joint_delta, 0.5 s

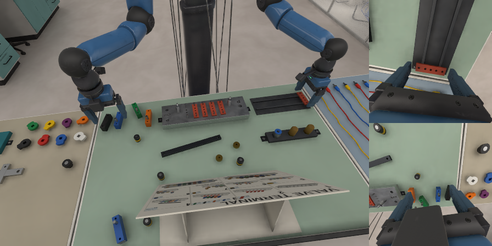R joints 33 14 90 0 -104 -33, 450 -452 162, 0 0 -100, 0 -100 0, 94. L joints 22 4 79 0 -83 66, 427 353 32, 0 0 -100, -100 5 0, 92. Torso joints 845. Base. Camera 913 -233 659, -60 5 -80, 19 98 -7

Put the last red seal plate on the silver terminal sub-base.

L500503484500513495472 B500500500
